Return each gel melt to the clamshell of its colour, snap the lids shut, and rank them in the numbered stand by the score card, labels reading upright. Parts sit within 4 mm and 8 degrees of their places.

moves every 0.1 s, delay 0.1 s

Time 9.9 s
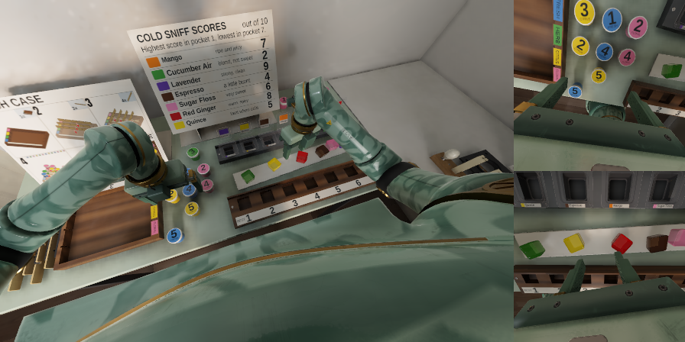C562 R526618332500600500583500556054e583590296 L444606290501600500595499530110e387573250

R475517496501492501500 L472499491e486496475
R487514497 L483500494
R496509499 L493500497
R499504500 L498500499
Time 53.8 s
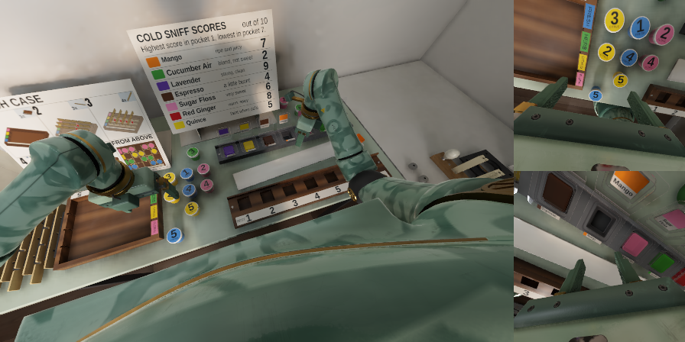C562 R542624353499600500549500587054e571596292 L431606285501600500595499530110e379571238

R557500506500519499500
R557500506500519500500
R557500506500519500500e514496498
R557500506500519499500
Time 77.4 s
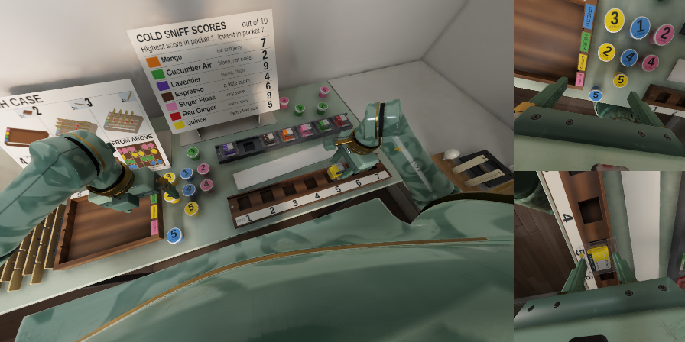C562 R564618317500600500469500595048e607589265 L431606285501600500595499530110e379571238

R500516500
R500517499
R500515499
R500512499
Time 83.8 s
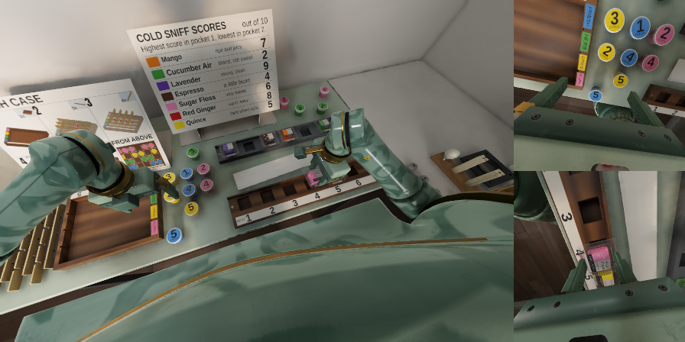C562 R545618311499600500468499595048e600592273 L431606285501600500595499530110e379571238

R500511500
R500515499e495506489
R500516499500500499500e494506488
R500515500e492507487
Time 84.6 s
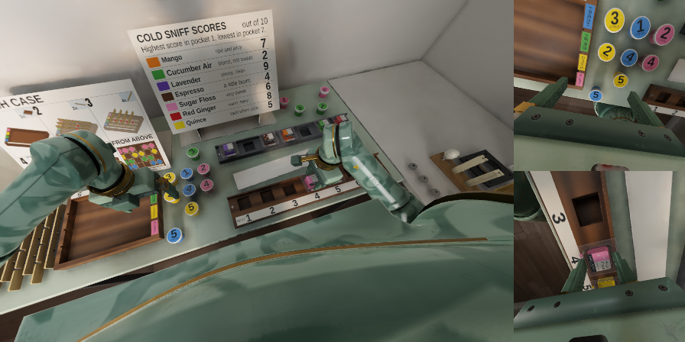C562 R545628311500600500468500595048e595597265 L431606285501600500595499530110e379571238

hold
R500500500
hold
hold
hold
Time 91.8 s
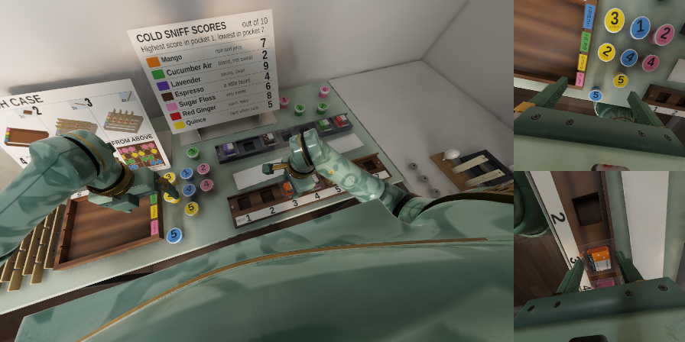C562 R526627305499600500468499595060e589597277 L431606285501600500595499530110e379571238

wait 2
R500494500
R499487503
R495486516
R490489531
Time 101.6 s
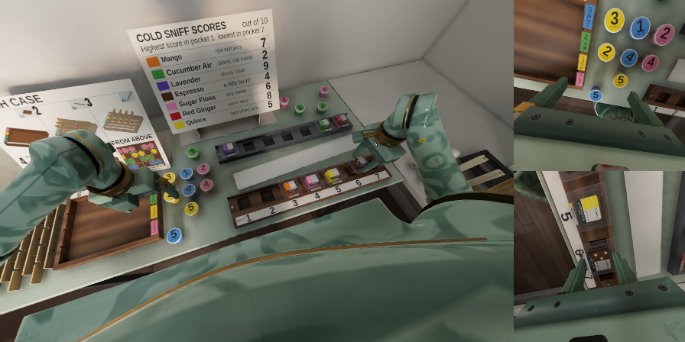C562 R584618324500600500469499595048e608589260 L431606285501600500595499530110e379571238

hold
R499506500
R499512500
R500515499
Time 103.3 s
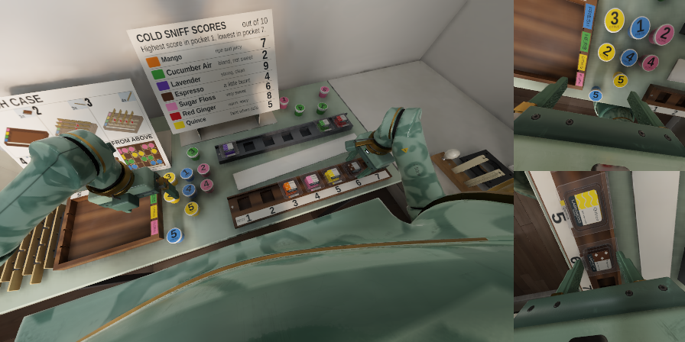C562 R584627324500600500469500595060e601595257 L431606285501600500595499530110e379571238

R490489531
R487493543
R485497549
R484498551
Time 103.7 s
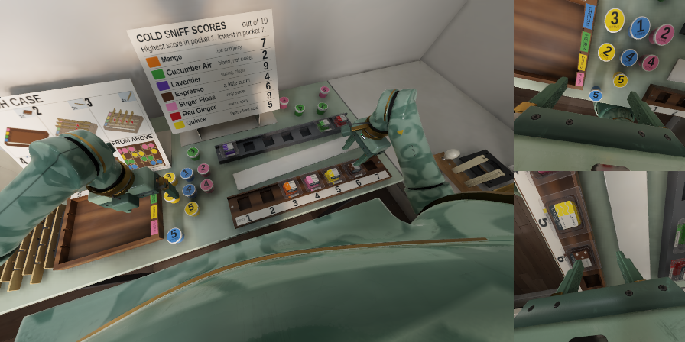C562 R580623335500600500469500595060e601592271 L431606285501600500595499530110e379571238

R483499550
R483499550
R484499550
R485499545
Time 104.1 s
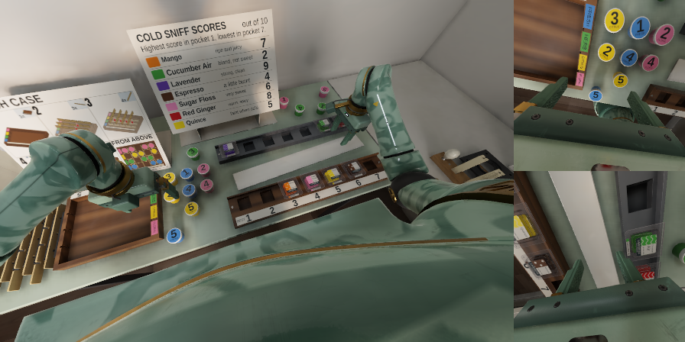C562 R572622360500600499468501595060e587588295 L431606285501600500595499530110e379571238

R487499537
R491499525
R494500514
R497500507
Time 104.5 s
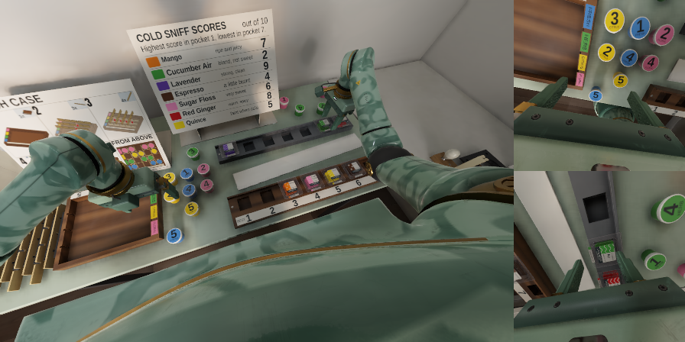C562 R567622373500600499468500595060e579585304 L431606285501600500595499530110e379571238

R499500503e491501502
R500499502e491502501
Re493502501
hold
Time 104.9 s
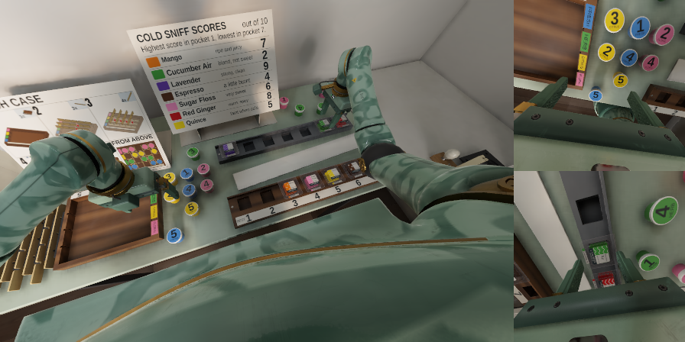C562 R567622375500600500468500595060e575585305 L431606285501600500595499530110e379571238

R500500500
hold
hold
R500505499
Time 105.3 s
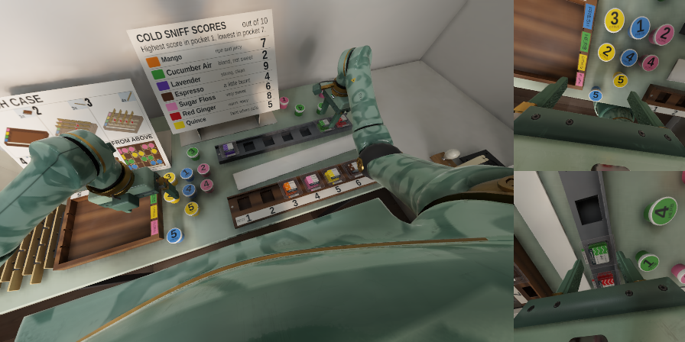C562 R567622375500600501468499595060e574585306 L431606285501600500595499530110e379571238

R500510499
R500512499
R500511500
R500507500
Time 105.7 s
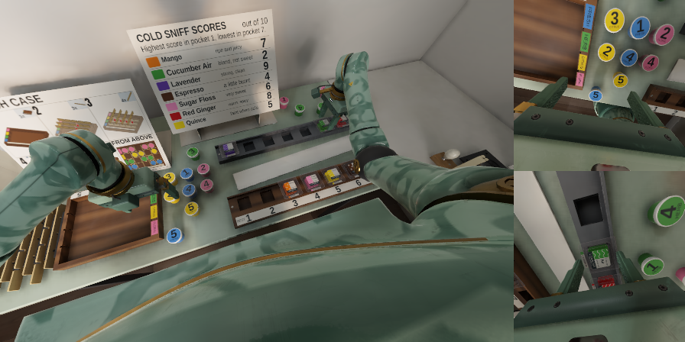C562 R567627375500600500468500595060e572587304 L431606285501600500595499530110e379571238

hold
hold
R500500499500500500482
hold
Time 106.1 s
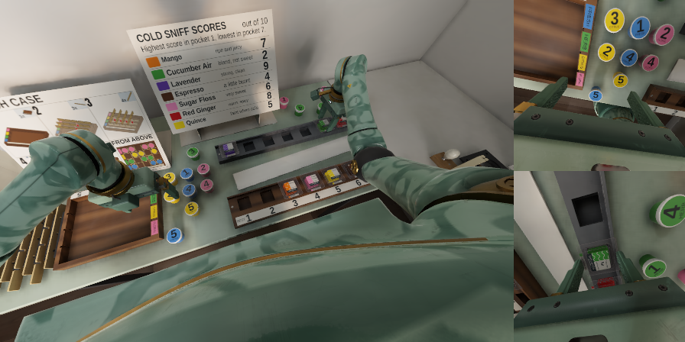C562 R566628375500600500468500595060e571587304 L431606285501600500595499530110e379571238

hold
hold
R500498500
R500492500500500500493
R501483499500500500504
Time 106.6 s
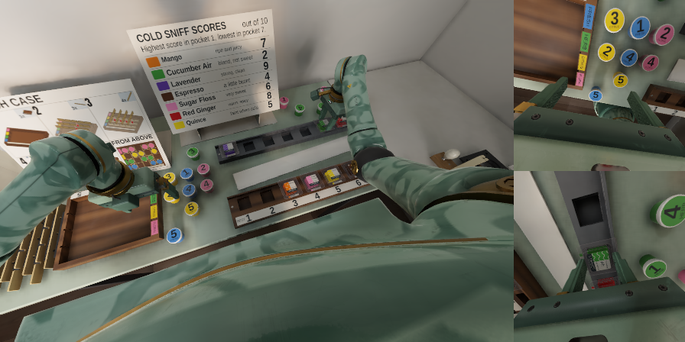C562 R566628375500600500468500595048e571587304 L431606285501600500595499530110e379571238

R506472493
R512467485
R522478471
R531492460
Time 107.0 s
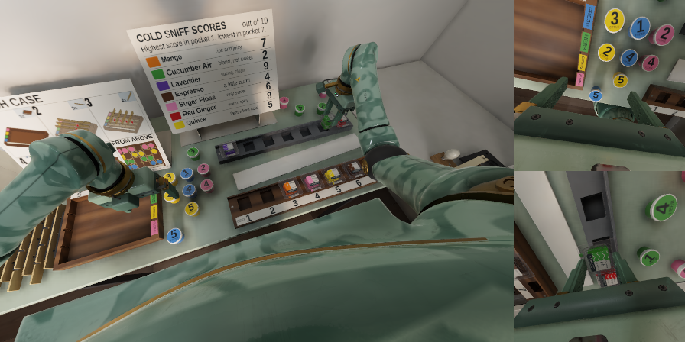C562 R570616371500600501468499595049e584585301 L431606285501600500595499530110e379571238

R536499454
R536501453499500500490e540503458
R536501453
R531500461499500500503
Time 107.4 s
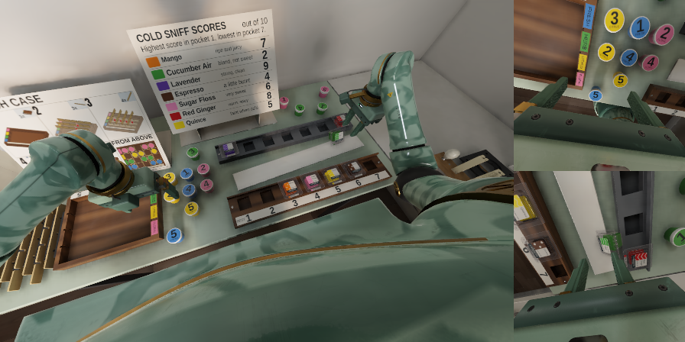C562 R585616352500600502469499595039e600588283 L431606285501600500595499530110e379571238

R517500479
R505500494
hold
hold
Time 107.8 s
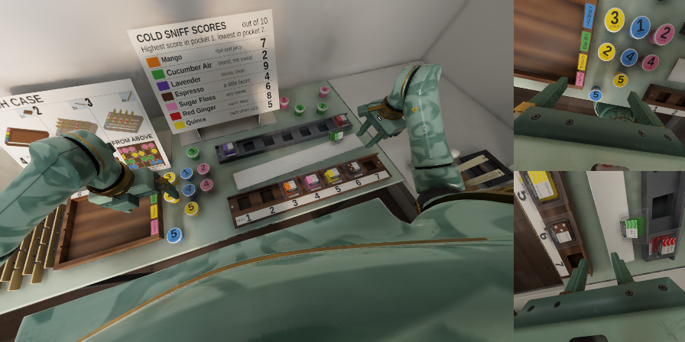C562 R591616344500600501469499595042e603588278 L431606285501600500595499530110e379571238

hold
R499500501501494499500
R498501502502488498500
R498501502503484497500
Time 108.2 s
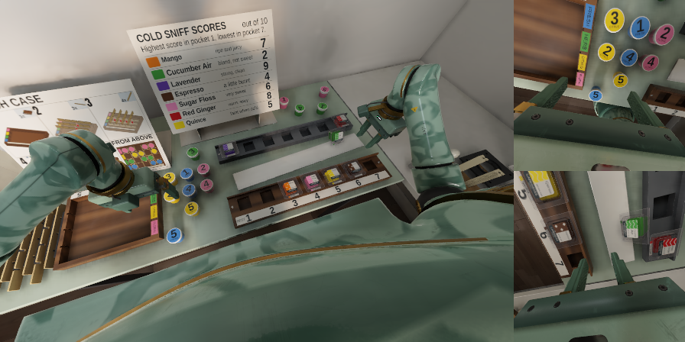C562 R591616345501600502463499593042e603588278 L431606285501600500595499530110e379571238

R497501502504482497500
R497501503504481497500
R497501504504481496500
R497501503504481496500
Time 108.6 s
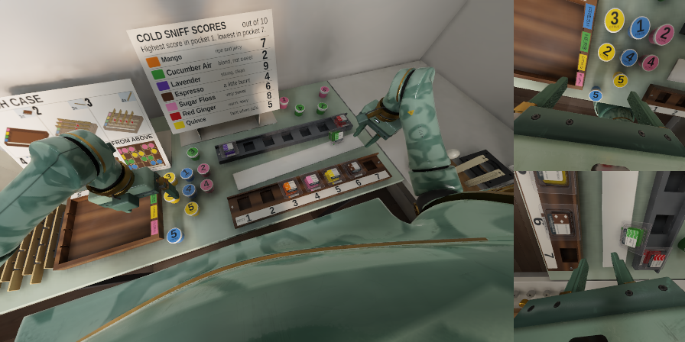C562 R590616346504600507442496582042e602589277 L431606285501600500595499530110e379571238

R497501503504481497500e494506496
R497501503504481497500
R496502503504481496500e488510496
R496502503503481496500e483512496
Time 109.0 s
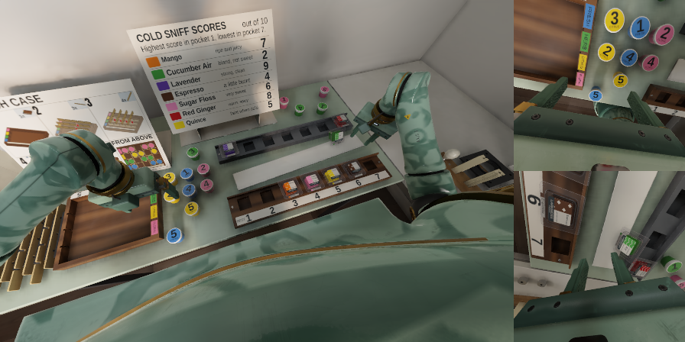C562 R588617347506599515419496559042e599592275 L431606285501600500595499530110e379571238

R497502503504481497500e485510496
R497502503504481497500e486509494
R497502502503483496500e483511496
R498501502502490497500e475513500
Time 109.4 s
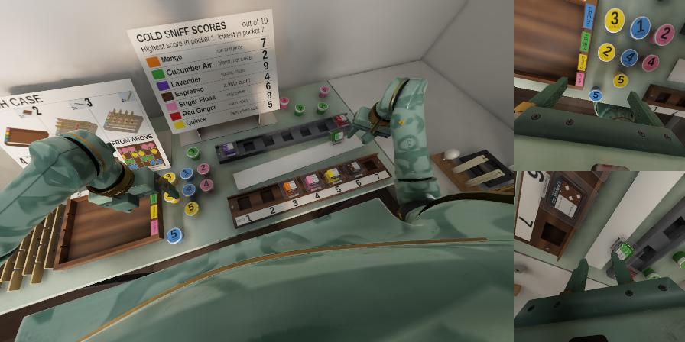C562 R587618349505598521407497537042e594596273 L431606285501600500595499530110e379571238

R499500501501496499500e469514503
Re465512506
Re463510508
Re461507509
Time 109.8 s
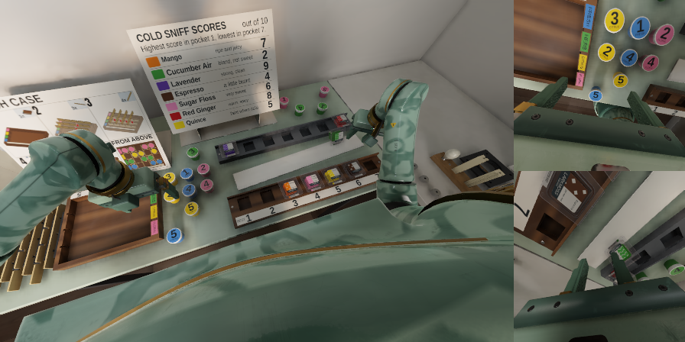C562 R587618349505597524404499527042e577602275 L431606285501600500595499530110e379571238

Re459505511
R499500500e455502514
Re452498517
Re449493520
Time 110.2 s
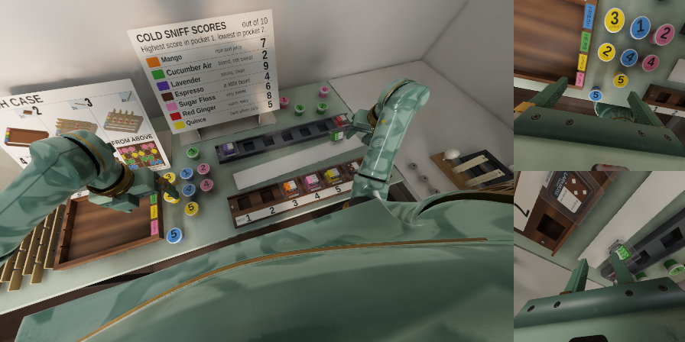C562 R587618349505597524404499528042e564603279 L431606285501600500595499530110e379571238

R500499500500500500500e447487523
Re448480526
Re451475527
Re455470527
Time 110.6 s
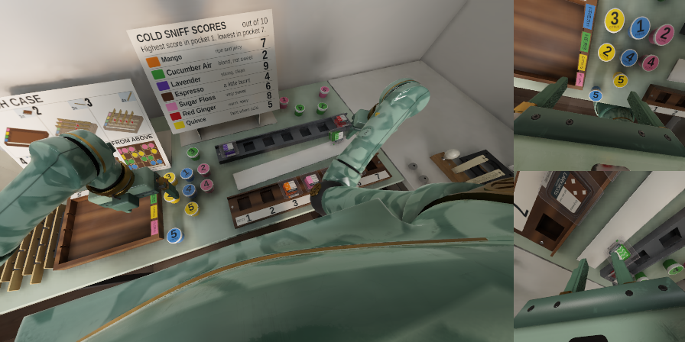C562 R587618349505597524404498527042e542598288 L431606285501600500595499530110e379571238

Re460466527
R500499501e465462527
Re470460526
Re475457526
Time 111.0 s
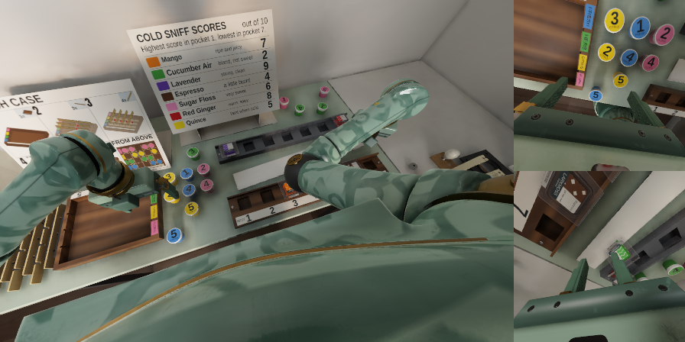C562 R587619349505597524404498527042e525584299 L431606285501600500595499530110e379571238

Re480455525
Re485454524
Re491453522
R499499502502498499518e495460517
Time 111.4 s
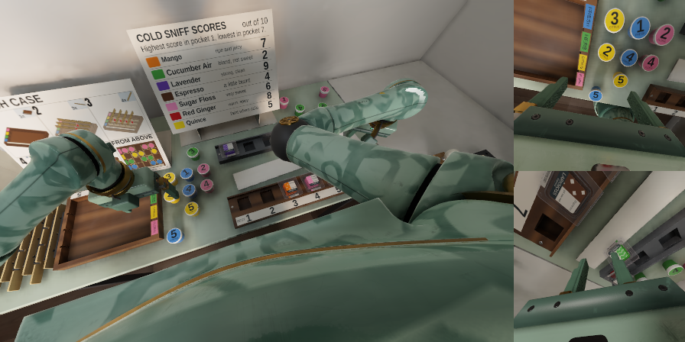C562 R587619349505597523404499527042e517566310 L431606285501600500595499530110e379571238

R497500504505492499500e497480507
R496503504508487498500e498500499
R496505505512486498500
R495506506514487499500
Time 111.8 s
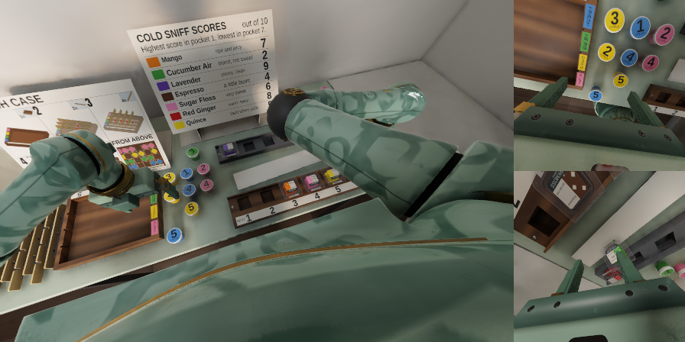C562 R585620350503595532401499514060e515558313 L431606285501600500595499530110e379571238

R495506506515487500500
R495506505515487500500
R496506504515487500500e507517495
R495506504515487501500e509513498
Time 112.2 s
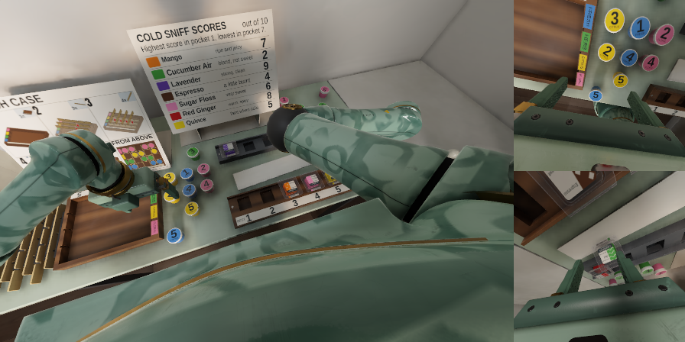C562 R583622353496587550400498496060e516563311 L431606285501600500595499530110e379571238

R495506504516487501500e511515497
R496505504515487500500
R496505502512489500500
R497504502509492500500
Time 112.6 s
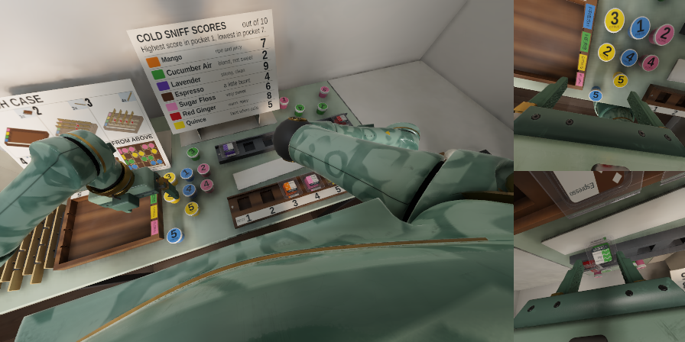C562 R581625355485574565403501476060e519570309 L431606285501600500595499530110e379571238

R498502501506495500500
hold
R500500500502499500500
hold
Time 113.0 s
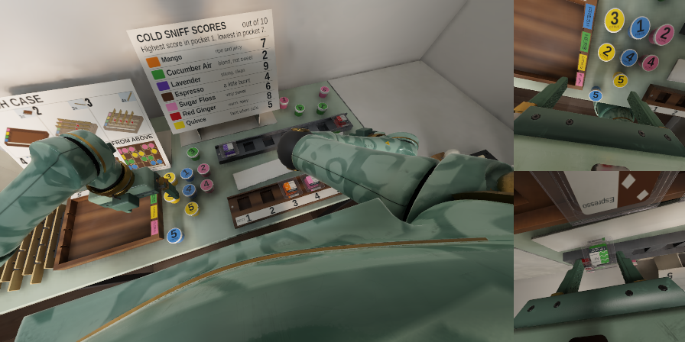C562 R580626355479568571405503468060e522575307 L431606285501600500595499530110e379571238

hold
R500500500
hold
hold
R498503504500499501500
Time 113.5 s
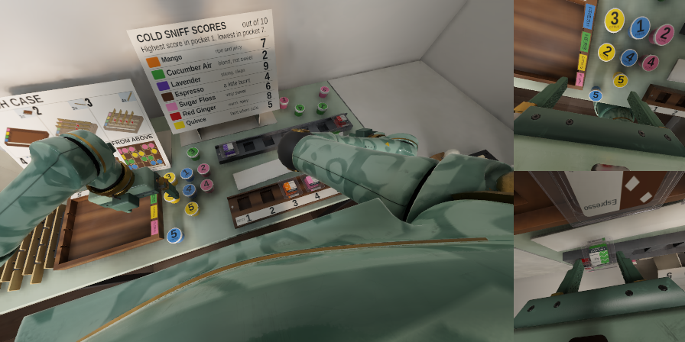C562 R580626355479567571405504468060e522575307 L431606285501600500595499530110e379571238

R497506509
R497507511499499502500
R498506509
R499504506
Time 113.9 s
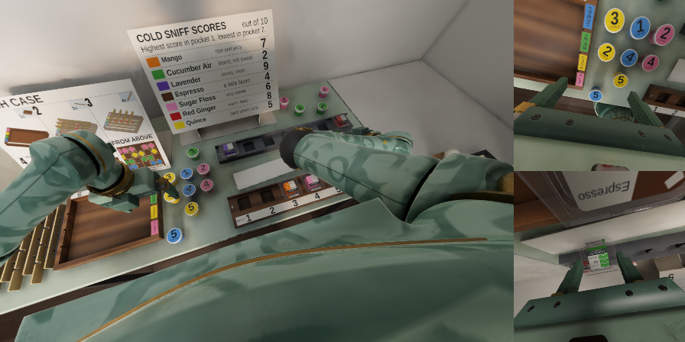C562 R579629359476567570406501466060e523574308 L431606285501600500595499530110e379571238

hold
hold
hold
R500500499500500500480
hold
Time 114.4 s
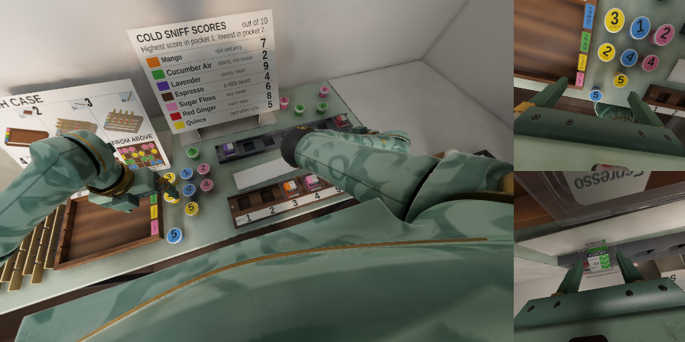C562 R579630360476567570406501467049e524574308 L431606285501600500595499530110e379571238

hold
hold
R500497498
R502493493500500500492
R504488490497500499500
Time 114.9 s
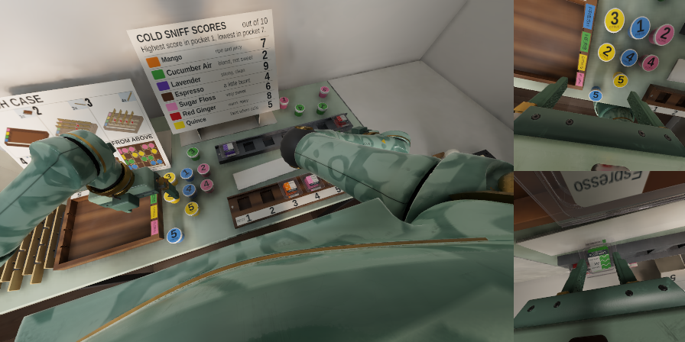C562 R579629360476567570406501467048e523574308 L431606285501600500595499530110e379571238

R507484488493500498500e499496503
R509483488488500497500
R510484488484500495500
R511485488482500494500
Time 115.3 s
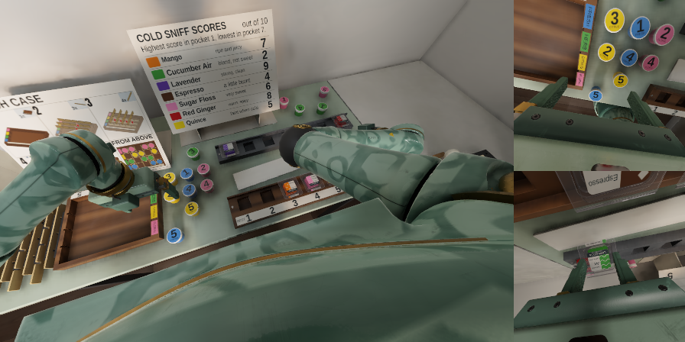C562 R581623355478574563406501467048e523573309 L431606285501600500595499530110e379571238

R512485487482500494500
R514486485482501494500
R515489483482501494500
R516493481482500494500
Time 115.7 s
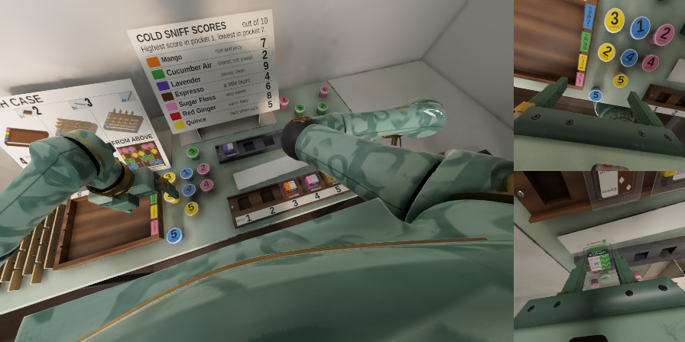C562 R587617348487591539405501468048e524569312 L431606285501600500595499530110e379571238

R517496480482500495500
R517498479482500495500
R518498479482501494500
R517498479482501494500
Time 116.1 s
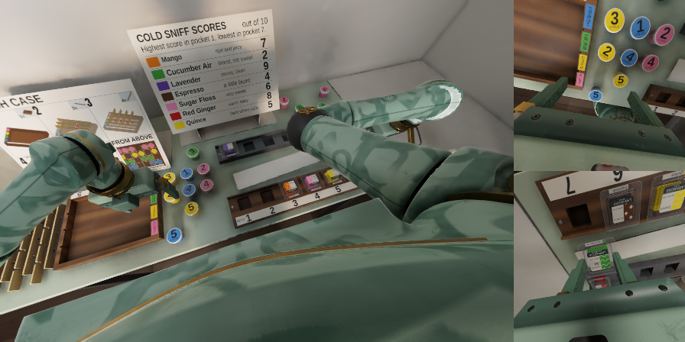C562 R593615341494598517405500468048e527567315 L431606285501600500595499530110e379571238

R517498479482500494500
R516501481484500494500
R513506485488500496500
R508509490493500498500
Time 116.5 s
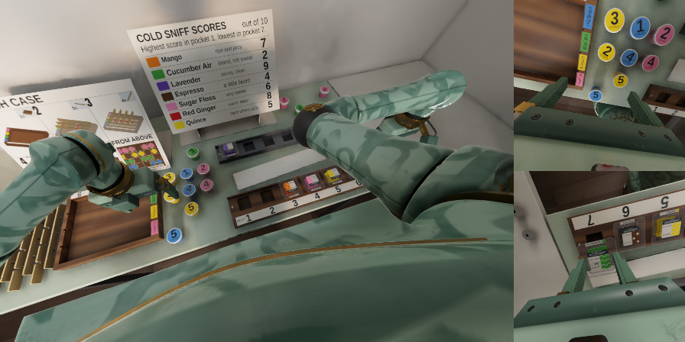C562 R601615332503599489405500468048e531568316 L431606285501600500595499530110e379571238

R504507495
R501504498
R500502499
hold
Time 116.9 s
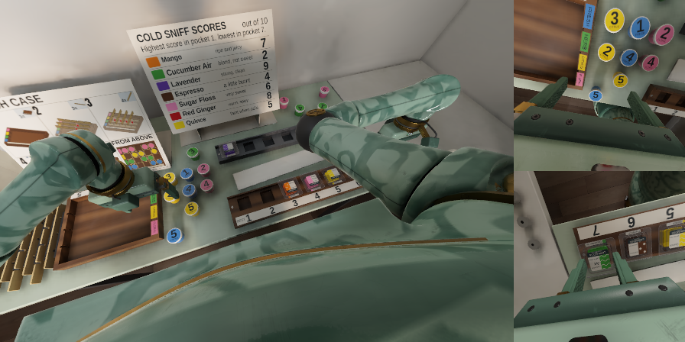C562 R603618330504599485405500468048e532570316 L431606285501600500595499530110e379571238

hold
hold
R500505501
R500511501501501500500
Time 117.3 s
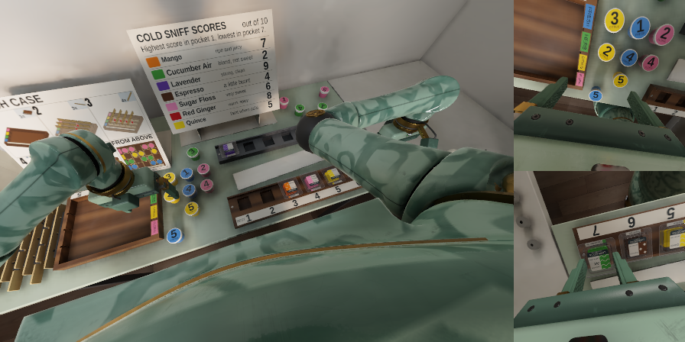C562 R603618330504599486405500468048e532570315 L431606285501600500595499530110e379571238

R500515500
R499516500501500500500
R499514500
R500511500
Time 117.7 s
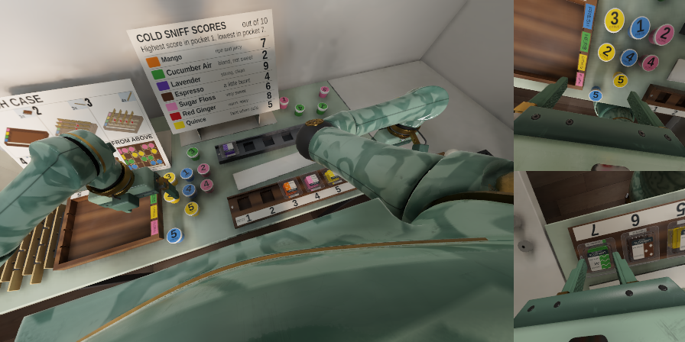C562 R602626330504599486405500469048e533575312 L431606285501600500595499530110e379571238

R500507500
R500503500501500500512
hold
hold
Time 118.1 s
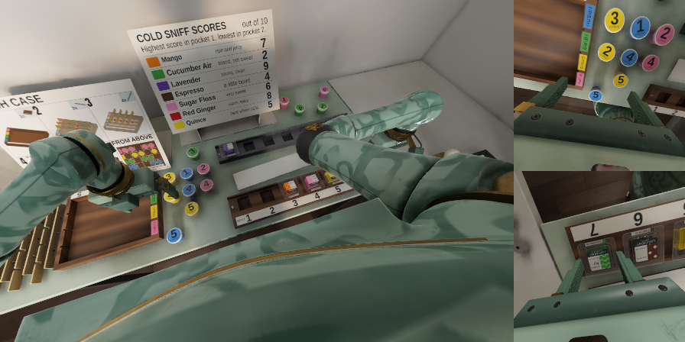C562 R602628330504599487405500469060e533576311 L431606285501600500595499530110e379571238

hold
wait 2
R500492500
R500486502500501500500
R497487509500507500500
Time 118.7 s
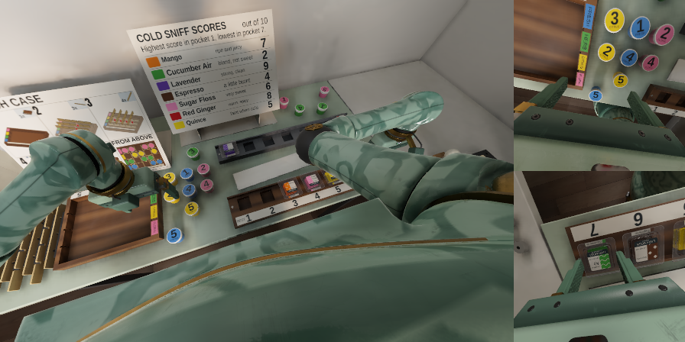C562 R602627330504599487405500469060e533576312 L431606285501600500595499530110e379571238

R495491516501514499500
R493496520501517499500
R493498521502519499500
R493499522502520499500
